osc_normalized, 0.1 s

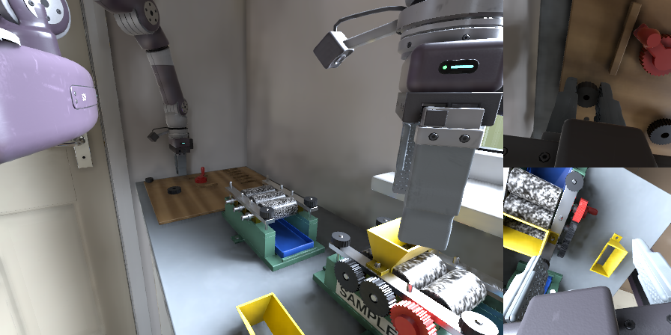R 401 -301 212, 0 0 -100, -81 -58 0, 94. L 356 462 37, 0 0 -100, 4 -100 0, 23. Base. Camera 177 -414 304, 45 85 -28, 88 -47 0

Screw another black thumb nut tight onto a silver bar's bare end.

[0.000, 0.000, 0.000, 0.000, 0.000, 0.000, -1.00, 0.046, -0.119, 0.045, 0.004, -0.001, 0.101, 0.70, 0.000, 0.000, 0.000]
